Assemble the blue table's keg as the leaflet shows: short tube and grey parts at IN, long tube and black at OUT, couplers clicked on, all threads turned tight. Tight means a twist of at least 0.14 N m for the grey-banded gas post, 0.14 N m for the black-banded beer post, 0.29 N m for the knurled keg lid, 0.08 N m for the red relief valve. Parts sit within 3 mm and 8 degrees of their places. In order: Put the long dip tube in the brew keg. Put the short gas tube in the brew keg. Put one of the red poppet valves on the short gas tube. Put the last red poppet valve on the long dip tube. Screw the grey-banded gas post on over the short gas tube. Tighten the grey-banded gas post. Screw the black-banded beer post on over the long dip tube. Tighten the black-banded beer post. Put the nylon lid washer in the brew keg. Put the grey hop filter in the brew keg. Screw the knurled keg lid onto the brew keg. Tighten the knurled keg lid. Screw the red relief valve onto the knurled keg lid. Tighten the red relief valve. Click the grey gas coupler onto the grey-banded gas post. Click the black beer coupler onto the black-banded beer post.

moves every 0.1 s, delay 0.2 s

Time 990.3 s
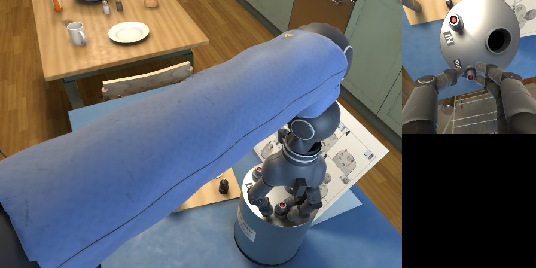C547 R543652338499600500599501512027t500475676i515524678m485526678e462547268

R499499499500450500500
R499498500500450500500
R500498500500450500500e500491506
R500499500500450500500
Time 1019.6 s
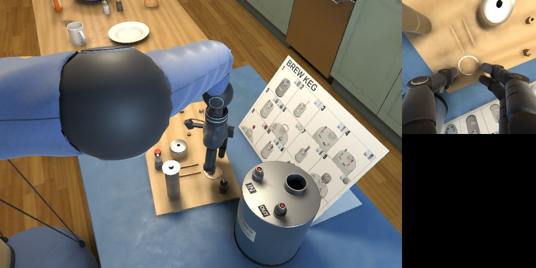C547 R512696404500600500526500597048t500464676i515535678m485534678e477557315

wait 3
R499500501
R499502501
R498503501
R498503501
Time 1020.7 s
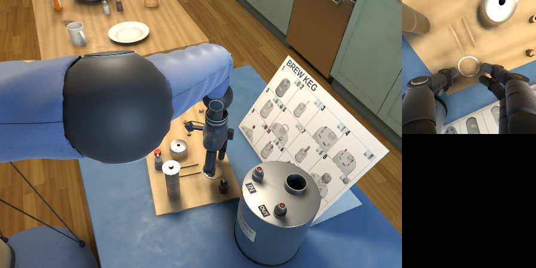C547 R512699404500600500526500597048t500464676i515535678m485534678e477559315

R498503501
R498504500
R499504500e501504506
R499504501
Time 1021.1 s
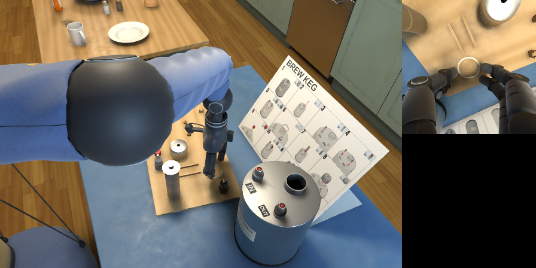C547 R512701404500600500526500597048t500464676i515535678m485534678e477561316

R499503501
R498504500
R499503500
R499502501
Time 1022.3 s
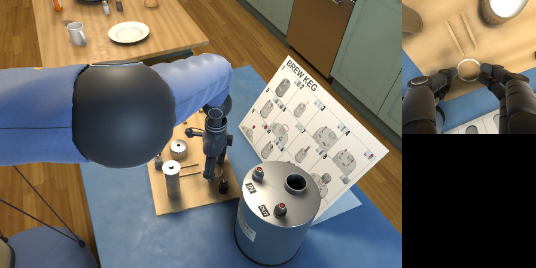C547 R512705404500600500526500597048t500464676i515535678m485534678e478562316

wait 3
Rt500505500i500496500m500496500
Rm500495500
Ri500496500
Rt500499500i500496500m500500501
R499499501i500496500m500501500
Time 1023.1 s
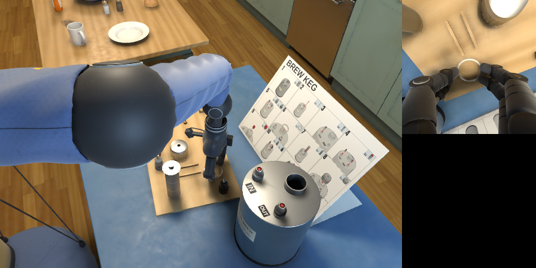C547 R512705404500600500526500597042t500467677i515532678m485532678e478562316

Ri500496500
Ri500495500
hold
Ri500495500
Ri500495500
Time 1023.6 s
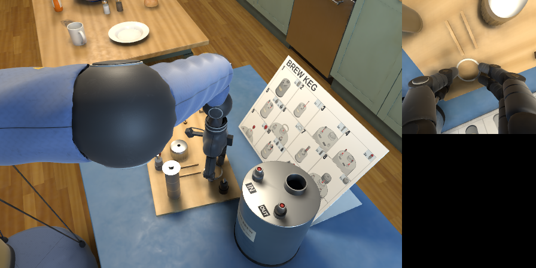C547 R512705404500600500526500597042t500465677i515528678m485532678e478562317

Ri500495500
Ri500495500
Ri500495500
Ri500495500
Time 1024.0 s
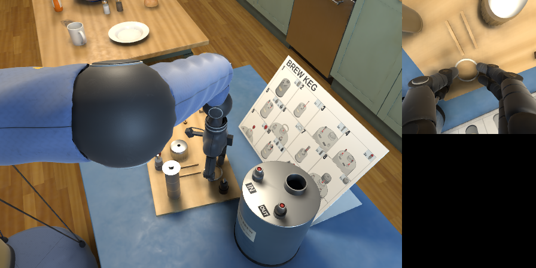C547 R512705404500600500526500597040t500466676i515524678m485532678e478562317

Ri500495500
Ri500499500
Rt500504499i500497498m500497499
Rt500506499i500496498m500496499
hold
Rt500505499
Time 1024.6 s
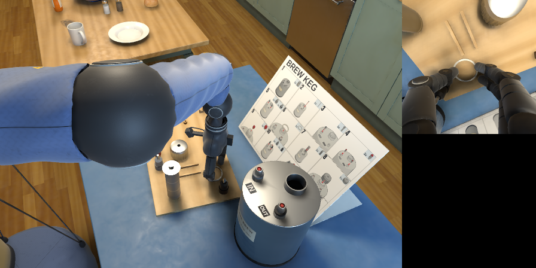C547 R512705404500600500526500597038t500466676i515521678m485531678e478562317

hold
hold
R499493501
R499486501
R500476500
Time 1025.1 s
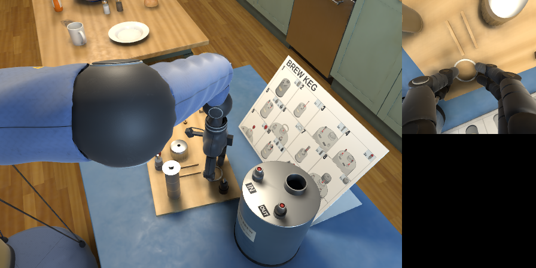C547 R512704404500600500526500597036t500467676i515522678m485528677e478562317

R500469499499499500500
R502459497499498500500e496476496
R505452494500497500500e494470492
R509450490500497501500e493470490
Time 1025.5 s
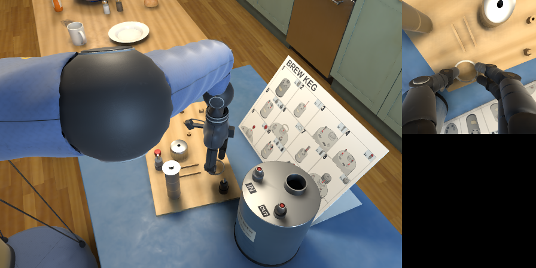C547 R513694404500600499525501597035t500467676i515521678m485528677e477557315

R512451488500497501500e493473490
R516453485500497500500e493476490
R518455482499496500500e492476489
R520458479499496500500e492478490
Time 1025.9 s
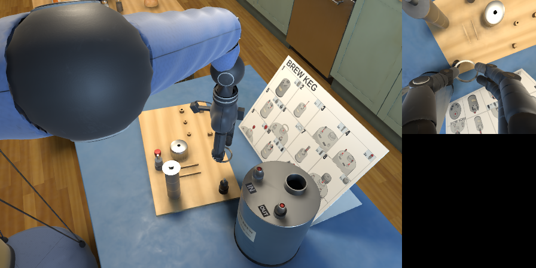C547 R518673399500600500521500598035t500467676i515521678m485528677e474543310

R523459477500496500500e492479491
R525462475500497500500
R526464474499497500500
R527468472499496500500
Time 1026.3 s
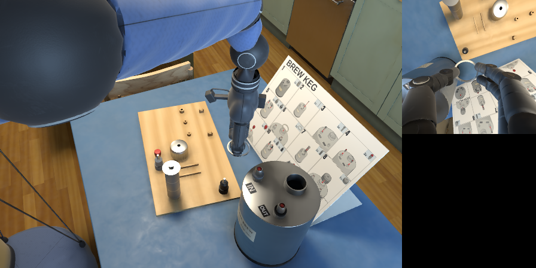C547 R527655389500600500515500599035t500467676i515521678m485528677e470532304

R529471471500496500500
R531474468500497500500e496490499
R532478467499497500500
R532484468499496500500
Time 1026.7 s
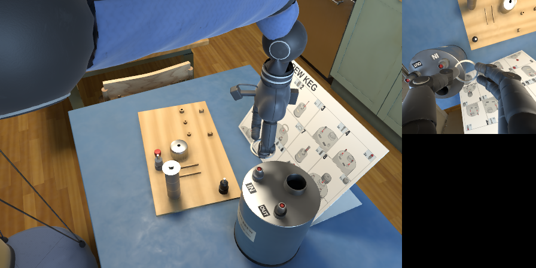C547 R540642376500600500509500600035t500467676i515521678m485528677e466526299

R531492469499496499500
R526503474499497499500
R518512481
R509514490500499499500
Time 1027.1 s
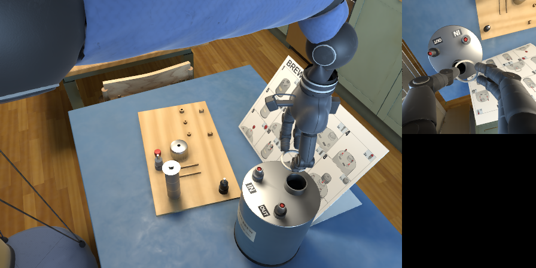C547 R555638361499600500503500600035t500467676i515521678m485528677e466525300

R502511496500499499500
R499505500
hold
hold
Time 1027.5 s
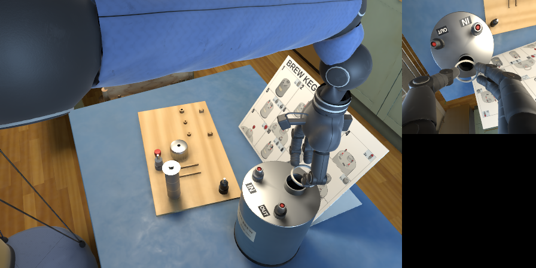C547 R558644358500600500502500600035t500467676i515521678m485528677e467528299

R498498501
hold
hold
R497499501
R496500501
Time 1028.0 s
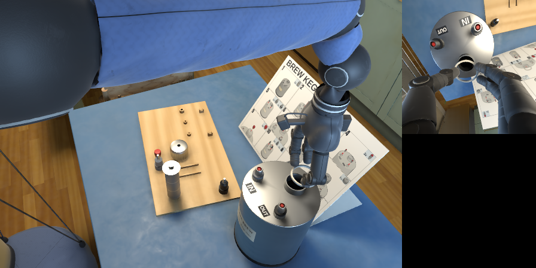C547 R558643358500600500502500600035t500467676i515521678m485528677e467528299

R495500500
R494501500e501500503
R495501501e501501503
R495502501e502504502
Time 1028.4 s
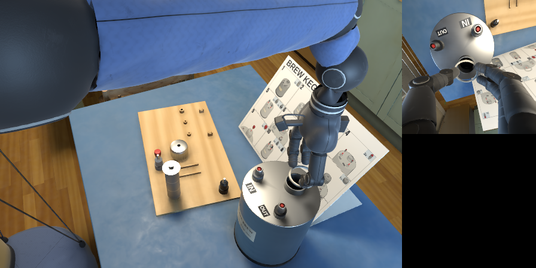C547 R557644358500600500502500600035t500467676i515521678m485528677e467528298

R495503501e503507501
R496503501
R497503501
R497503501
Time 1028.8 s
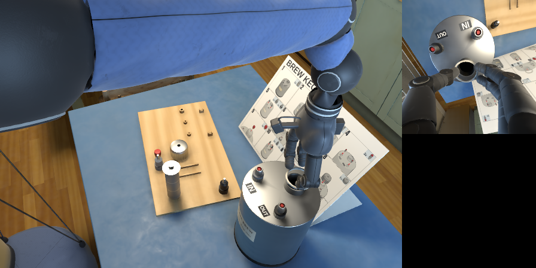C547 R556646358500600500502500600035t500467676i515521678m485528677e467528297

R498502501
R498501501
R498500501
R498500501
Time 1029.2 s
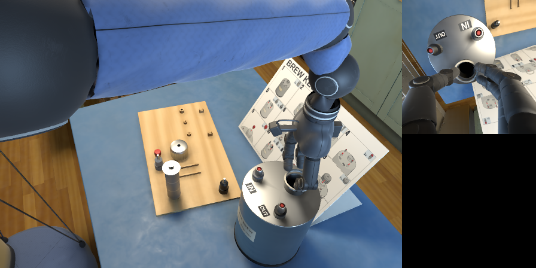C547 R555648358500600500502500600035t500467676i515521678m485528677e467529297

R498501501
R499501501
R499501500
hold
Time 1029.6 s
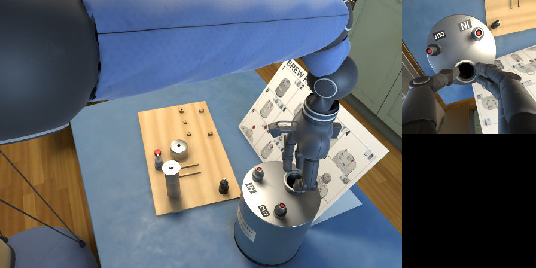C547 R555649358500600500502500600035t500467676i515521678m485528677e467529297

R498501501
hold
R498501501
R499501501
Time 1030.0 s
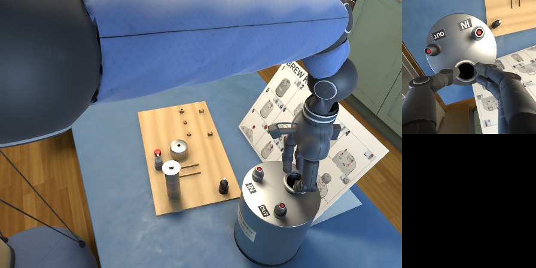C547 R555650358500600500502500600035t500467676i515521678m485528677e467530297

R499498501
hold
hold
hold
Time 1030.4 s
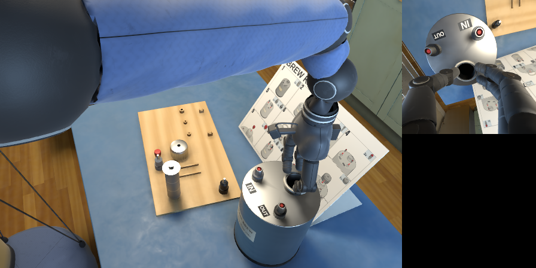C547 R555649358500600500502500600035t500467676i515521678m485528677e467530297

hold
hold
hold
Rt500501499i500499499m500502500
